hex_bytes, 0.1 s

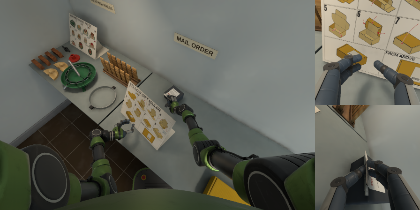R 90 900 584, -29 27 92, 40 -84 37, 0, tips 0 -7 144, 12 5 146, -12 7 146. L -190 895 363, 50 45 74, 83 -1 -55, 26, tips 0 23 145, 12 -20 146, -12 -21 146. Base. Head 0 60. Camera 986, 0 87 50, 100 0 0

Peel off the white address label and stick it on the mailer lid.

81281F7F6800800800FFF800800800800800800800800800800800800800800800CA0800800800800800800800800800800800800800800
